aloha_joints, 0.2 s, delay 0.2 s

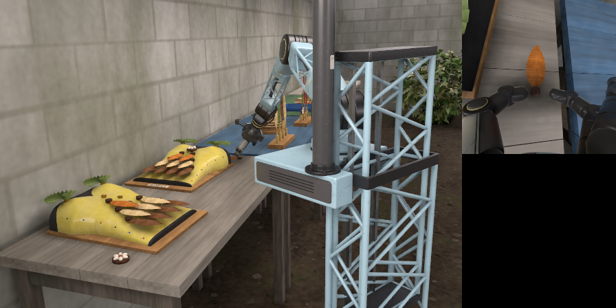R joints 32 65 8 68 43 26 -8, 963 -337 838, 57 16 -80, 48 -86 17, 36, tips 0 -31 158, 30 124 157, 0 29 160, -30 125 157. Torso joints 531. Base. Camera -791 1042 1399, 77 -58 -25, -61 -79 -4
[0.552, 1.135, 0.144, 1.194, 0.750, 0.460, -0.134, 0.24, 0.000, -0.031, 0.158, 0.030, 0.124, 0.157, 0.000, 0.029, 0.160, -0.030, 0.125, 0.157, 0.531, 0.000, 0.000, 0.000]

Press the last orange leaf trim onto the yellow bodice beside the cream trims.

[0.560, 1.180, 0.162, 1.173, 0.753, 0.434, -0.157, 0.24, 0.000, -0.031, 0.158, 0.030, 0.124, 0.158, 0.000, 0.029, 0.160, -0.030, 0.125, 0.157, 0.532, 0.000, 0.000, 0.000]
